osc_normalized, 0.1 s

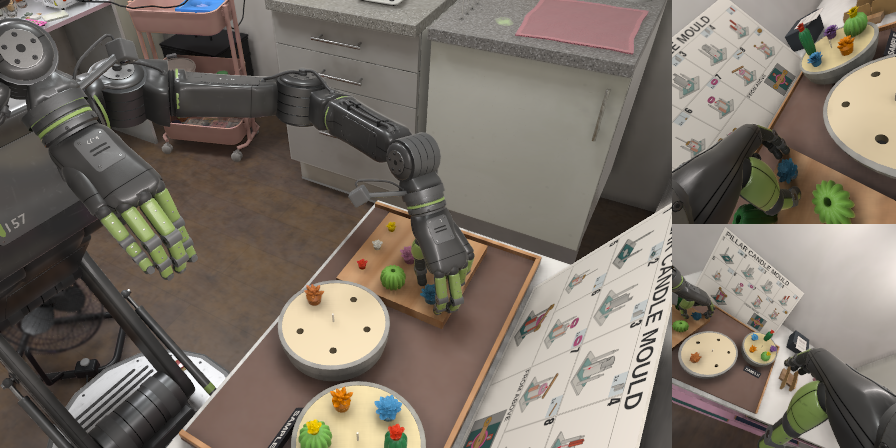R 427 -6 312, 0 0 -100, 100 0 0, 96, tips 15 -12 123, 21 106 124, 4 106 125, -13 107 122, -28 104 102. L 626 313 45, 0 -1 -100, -88 48 0, 48, tips 15 -16 124, 24 -78 125, 7 -79 125, -10 -40 66, -21 -39 59. Camera 903 -239 738, -49 57 -66, 79 61 -6

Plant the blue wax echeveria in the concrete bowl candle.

[0.000, 0.000, 0.000, 0.000, 0.000, 0.000, -1.00, 0.000, 0.000, 0.000, 0.000, 0.000, 0.000, 0.000, 0.000, 0.000, 0.000, 0.000, 0.000, 0.000, 0.000, 0.000, 0.000, 0.000, 0.000, 0.000, 0.000, 0.000, 0.05, 0.000, -0.015, 0.000, -0.005, 0.015, 0.001, 0.000, 0.019, 0.000, 0.000, 0.000, 0.000, 0.000, 0.000, 0.000]
